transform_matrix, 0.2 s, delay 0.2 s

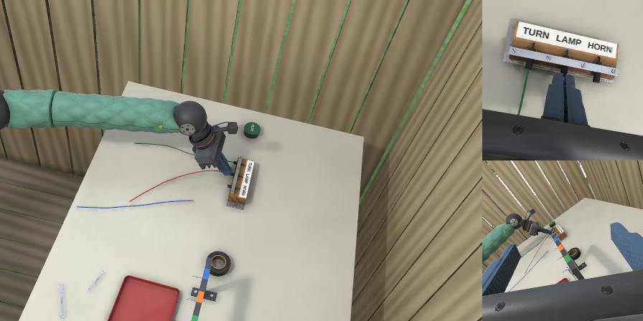R 527 -655 1071, 95 30 -7, 26 -91 -31, 110. L 1011 -294 849, 31 -47 -83, -84 -54 0, 1. Camera 239 -868 2114, 51 35 -78, 70 -70 14
right matrix: 0.158 0.264 0.951 0.527 -0.278 -0.913 0.299 -0.655 0.948 -0.312 -0.071 1.071; gripper: 0.110
left matrix: 0.450 -0.839 0.307 1.011 -0.693 -0.545 -0.472 -0.294 0.563 0.000 -0.827 0.849; gripper: 0.001

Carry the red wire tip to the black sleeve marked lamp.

right matrix: 0.157 0.264 0.952 0.527 -0.277 -0.913 0.299 -0.655 0.948 -0.311 -0.071 1.071
left matrix: 0.452 -0.835 0.314 1.012 -0.684 -0.550 -0.479 -0.299 0.573 0.002 -0.820 0.850; gripper: 0.000
